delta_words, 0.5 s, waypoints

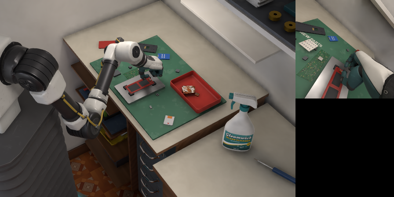R 2 1236 1279, 0 100 0, 84 0 54, 4, tips 18 33 106, 18 61 108, 6 43 74, -10 40 66, -22 39 60. Base. Camera 2172, -1 73 68, 100 1 0

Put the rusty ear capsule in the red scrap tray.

R down 20 close 1t500500500i500499500m500501499r500501500l501500499 B500500500
